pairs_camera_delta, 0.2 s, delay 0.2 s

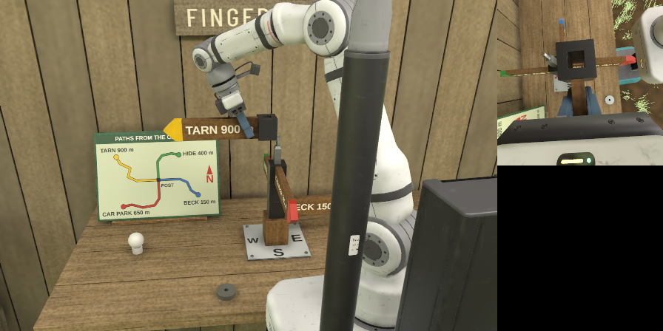R 0 -92 1068, 42 81 40, 10 39 -91, 18. Base. Camera 752, 0 -92 -40

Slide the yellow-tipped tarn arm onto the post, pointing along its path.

position x=+5 y=-7 z=+13 rotation rx=+0.0 ry=+0.0 rz=+0.1 grip=-18 | base forward=+0 left=+0 turn_left=+0.0
